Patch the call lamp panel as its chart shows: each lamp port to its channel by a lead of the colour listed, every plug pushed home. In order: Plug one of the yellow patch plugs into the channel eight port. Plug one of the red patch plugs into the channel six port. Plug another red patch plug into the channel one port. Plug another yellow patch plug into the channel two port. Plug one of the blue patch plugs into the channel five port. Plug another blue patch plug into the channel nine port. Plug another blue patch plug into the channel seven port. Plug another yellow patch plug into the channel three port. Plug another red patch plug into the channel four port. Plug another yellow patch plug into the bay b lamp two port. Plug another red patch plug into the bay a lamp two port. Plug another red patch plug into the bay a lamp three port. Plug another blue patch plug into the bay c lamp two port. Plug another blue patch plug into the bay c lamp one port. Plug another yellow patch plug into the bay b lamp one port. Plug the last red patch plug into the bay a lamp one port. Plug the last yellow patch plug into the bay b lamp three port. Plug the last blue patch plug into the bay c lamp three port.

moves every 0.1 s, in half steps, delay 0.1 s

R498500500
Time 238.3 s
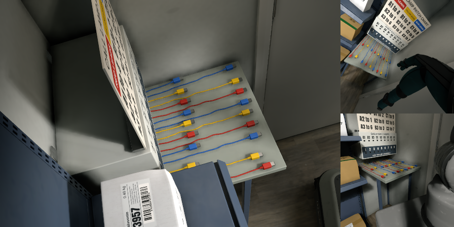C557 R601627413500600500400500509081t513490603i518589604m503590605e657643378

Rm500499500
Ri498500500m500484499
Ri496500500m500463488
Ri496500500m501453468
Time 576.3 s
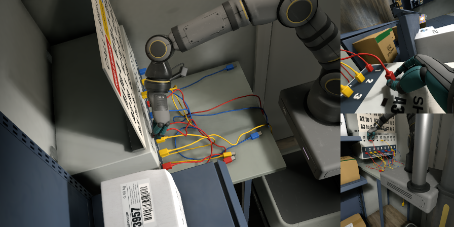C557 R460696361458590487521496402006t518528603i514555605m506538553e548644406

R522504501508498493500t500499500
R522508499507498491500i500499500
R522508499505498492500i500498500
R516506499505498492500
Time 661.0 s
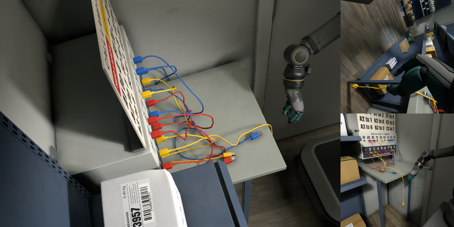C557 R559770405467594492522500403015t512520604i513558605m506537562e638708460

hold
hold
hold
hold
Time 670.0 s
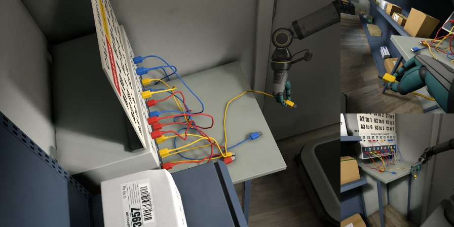C557 R559760415532592476440500420005t513526604i513550605m506538553e632695451

R500444500e500444500
R500446500e498446502
R500446500e498444500
R498442498e500442500
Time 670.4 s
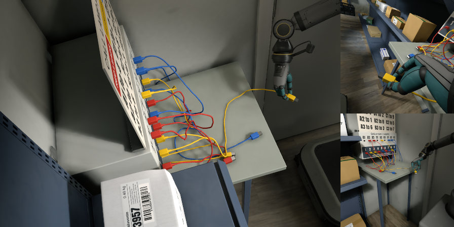C557 R559751415532592476440500420005t513526604i513550605m506538553e632686451

R498444498e498442500
R498442498e500442500
R500442500e500442500
R500440500e500442500
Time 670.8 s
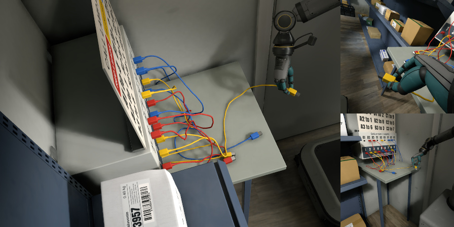C557 R559742415532592476440500420005t513526604i513550605m506538553e632677451

R500440500e500442500
R500442500e500442500
R500444500e500442500
R500442500e500442500
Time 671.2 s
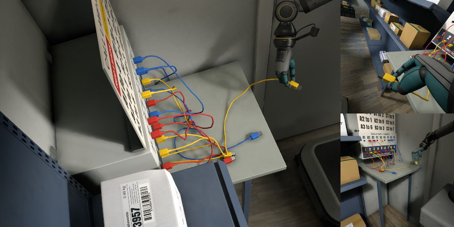C557 R559733415532592476440500420005t513526604i513550605m506538553e632668451

R498442500e500442500
R498442500e500442500
R498446500e498444502
R500456500e496448504
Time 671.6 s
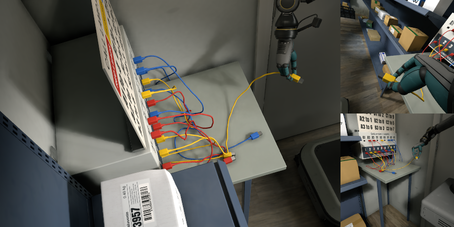C557 R559724415532592476440500420005t513526604i513550605m506538553e632659451

R500468500e496460504
hold
hold
hold
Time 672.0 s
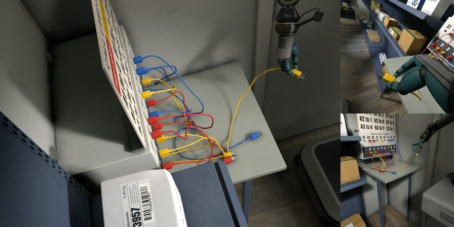C557 R559719415532592476440500420005t513526604i513550605m506538553e631652452

hold
hold
B507500500
B520500500
R494500498 B536500500
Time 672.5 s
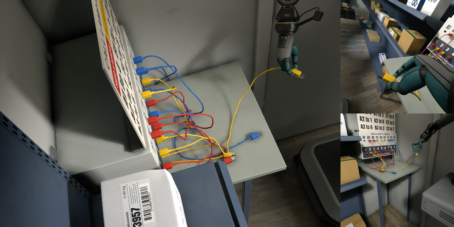C557 R559719415532592476440500420005t513526604i513550605m506538553e631651451

B548500499
B557500499
B561500500
B563500500
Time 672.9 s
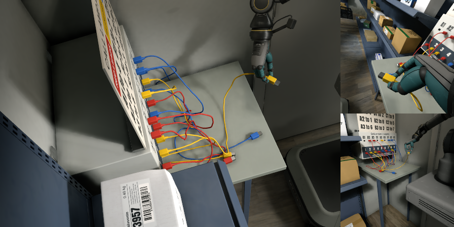C557 R538719411532592476440500420005t513526604i513550605m506538553e613651448

B560500499
B553500499
B542500500
B529500500
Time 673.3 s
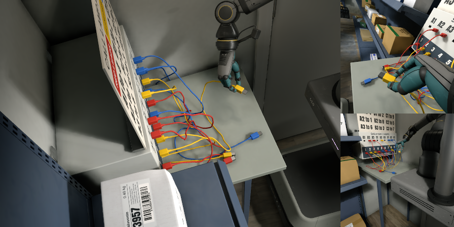C557 R514719406532591476440500420005t513526604i513550605m506538553e589651442

B514500500
hold
hold
hold
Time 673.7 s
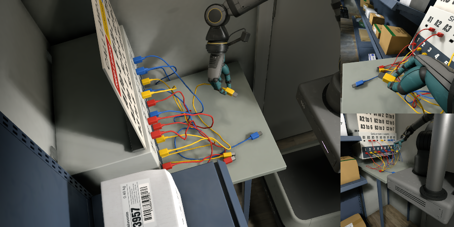C557 R509719405532592476440500420005t513526604i513550605m506538553e581651441

hold
hold
hold
R496496498504506498500
R492492495508512493500
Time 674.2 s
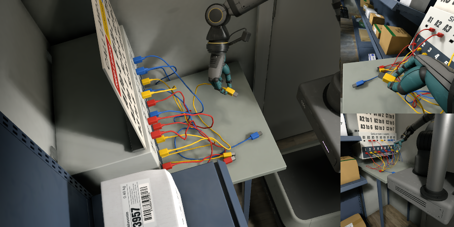C557 R509719405532592476440500420005t513526604i513550605m506538553e581651441

R485484489513526487500
R477478485519538481500
R471470482523552478500
R467466480527562476500
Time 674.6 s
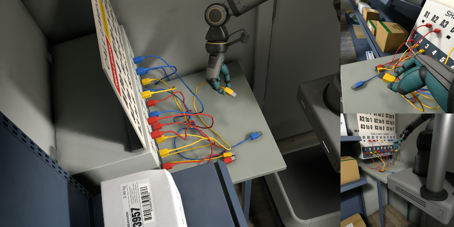C557 R508717404535591477432508428005t513526604i513550605m506538553e581648437

R467462478527568478500
R465462478527572480500
R467460478525574484500
R465460478523576488500
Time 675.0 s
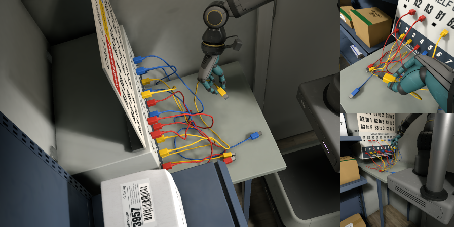C557 R503712401538589477414526457005t513526604i513550605m506538553e581640424

R467460478522576495500
R467460480520578499500
R469460478518578503500
R469460478516578507500
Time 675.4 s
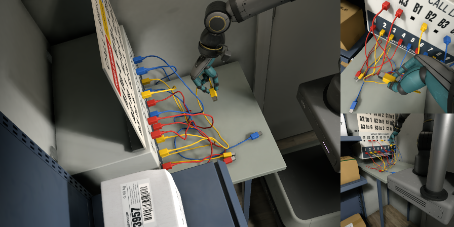C557 R497706397533591474406534499005t513526604i513550605m506538553e582636412

R469460478515578511500
R467462480513578515500
R467468480511578519500
R463474480510578523500
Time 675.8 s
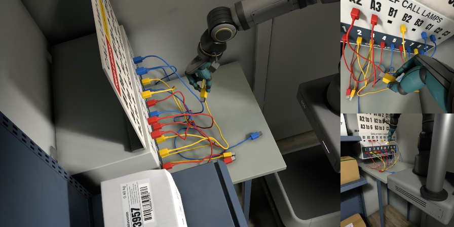C557 R492700394517594471413528540005t513527604i513550605m506538553e585634404

R461478479510576527500
R457482479508574534500
R457486479506572538500
R455488479505570542500
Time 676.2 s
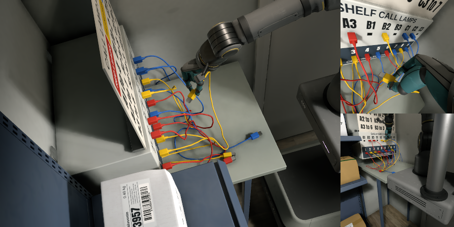C557 R486696391493596474434515573005t513527604i513550605m506538553e584634401

R455492479503566544500
R453494479503560544500
R447500479503548540500
R443506480502536532500e432530500
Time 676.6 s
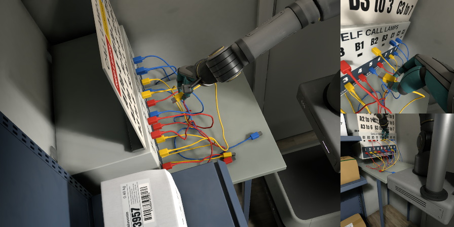C557 R478695388465592484462502593005t513527604i513550605m506538553e578635400

R441512482501522520500
R443514484499512512500
R453514489
R466512494
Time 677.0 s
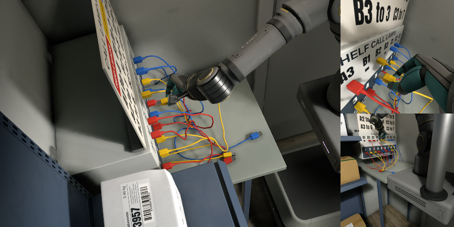C557 R468696385451586491477497597005t513527604i513550605m506538553e567640400

R480506497
hold
R496500500
hold
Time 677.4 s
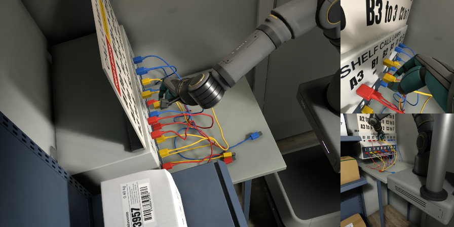C557 R464697384449586491478497598005t513527604i513550605m506538553e563643400

hold
R496500500498500498500t500512496
R492498501498500496500
R488498501
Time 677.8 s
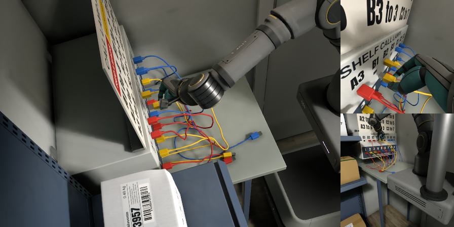C557 R464697384450586491478498598005t513527604i513550605m506538553e563643400

R486498499
R486498499
R488500497
R488500499
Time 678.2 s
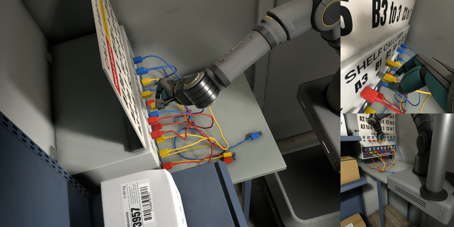C557 R462697384451587490478498598005t512527604i513550605m506538553e561644400

R488500499
R488498499
R488498499
R490500499
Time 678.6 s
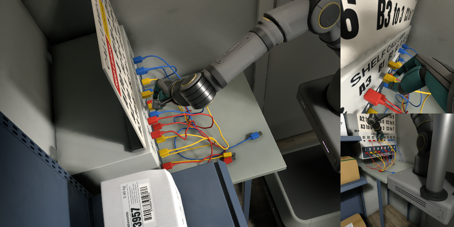C557 R460697383451587491478498598005t512527604i513550605m506538553e559646399

hold
hold
Rt503511496
hold
